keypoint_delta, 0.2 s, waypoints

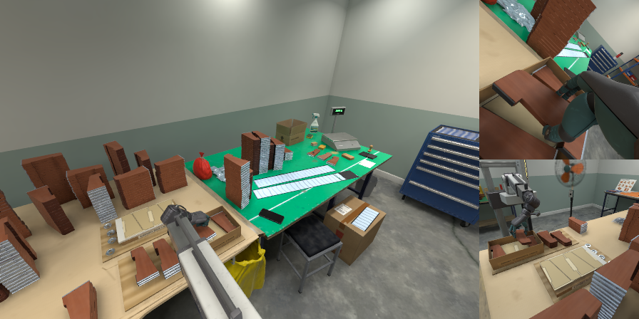R -203 777 699, 10 99 7, 70 -12 71, 59, tips 16 8 123, 24 82 123, 6 82 123, -8 28 64, -17 31 56. Base. Camera 904, 0 48 88, 100 0 0

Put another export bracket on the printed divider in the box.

R540501530518500517496499495t501533492i499480498m499481496r500500499l501500500
